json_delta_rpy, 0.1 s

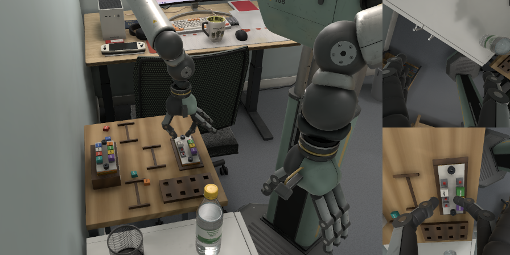R 337 -206 895, 0 0 -100, -89 46 0, 25, tips 0 -22 145, 23 102 129, 0 20 147, -23 101 131. L 484 309 1095, 0 0 -100, 0 -100 0, 126, tips 0 76 145, 23 -74 147, 0 -74 147, -23 -74 147. Camera 935 525 1629, -53 -60 -60, -76 65 1

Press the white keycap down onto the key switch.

{"right": {"grip": 0.20}}
